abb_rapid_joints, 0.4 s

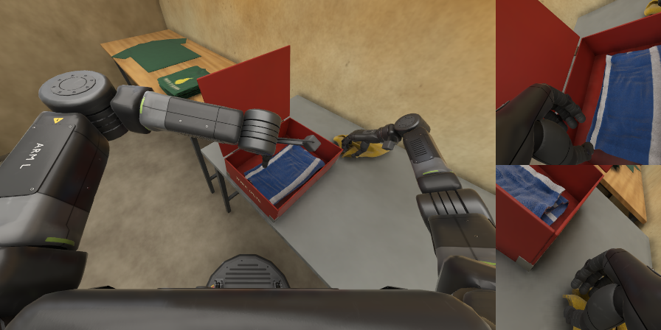R joints 50 44 -25 47 80 -72 -63, 568 -452 51, 0 0 -100, 73 69 0, 25, tips 15 27 124, 21 67 125, 4 67 125, -12 67 122, -28 69 109. L joints 97 13 -95 114 56 -85 94, 406 -58 203, 0 0 -100, -98 18 0, 28, tips 15 -25 125, 21 -69 126, 4 -68 125, -13 -69 121, -28 -71 109. Torso joints 320. Base. Head 0 52. Camera 79 -3 603, 60 0 -80, 0 -100 0
T_ROB_R: MoveAbsJ [50.0,43.7,-25.3,46.6,79.6,-72.5,-62.8], vmax, fine, tool0;
T_ROB_R: g_MoveTo 24.9;
T_ROB_R: Set_thumb [15.3,26.8,124.3];
T_ROB_R: Set_index [21.1,66.7,125.1];
T_ROB_R: Set_middle [3.9,66.6,125.1];
T_ROB_R: Set_ring [-12.2,67.2,121.6];
T_ROB_R: Set_little [-27.6,69.5,109.0];
T_ROB_L: MoveAbsJ [96.7,13.3,-95.4,114.0,55.9,-84.9,93.6], vmax, fine, tool0;
T_ROB_L: g_MoveTo 28.1;
T_ROB_L: Set_thumb [15.2,-25.2,124.5];
T_ROB_L: Set_index [20.9,-68.7,125.7];
T_ROB_L: Set_middle [4.3,-68.0,124.9];
T_ROB_L: Set_ring [-12.7,-68.7,121.5];
T_ROB_L: Set_little [-27.9,-70.9,108.9];
Set_torso [319.8];
Set_base [0.0,0.0,0.0];
Set_head [0.1,51.5];

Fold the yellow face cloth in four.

T_ROB_R: MoveAbsJ [51.6,41.1,-25.6,39.4,79.6,-72.0,-70.0], vmax, fine, tool0;
T_ROB_R: Set_thumb [15.4,26.8,123.7];
T_ROB_R: Set_index [21.0,67.0,125.1];
T_ROB_R: Set_middle [3.9,66.4,124.6];
T_ROB_R: Set_ring [-12.2,67.1,121.6];
T_ROB_R: Set_little [-27.5,68.9,109.0];
T_ROB_L: g_MoveTo 28.0;
T_ROB_L: Set_thumb [15.2,-25.4,124.5];
T_ROB_L: Set_index [20.6,-69.5,125.4];
T_ROB_L: Set_middle [4.0,-68.9,125.7];
T_ROB_L: Set_ring [-12.7,-68.8,121.4];
T_ROB_L: Set_little [-27.8,-71.0,108.9];
Set_base [0.0,-0.2,0.0];
Set_head [0.0,51.4];
